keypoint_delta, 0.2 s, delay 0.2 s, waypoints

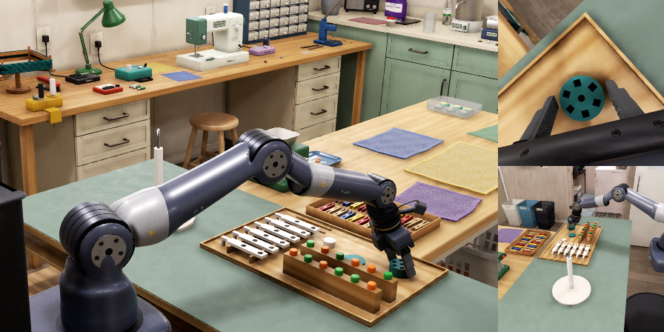R 399 840 1616, 38 91 17, 39 1 -92, 70. Base. Camera 869, 1 35 94, 100 -4 0

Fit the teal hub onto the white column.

R500500499520500454480499549 B500500500
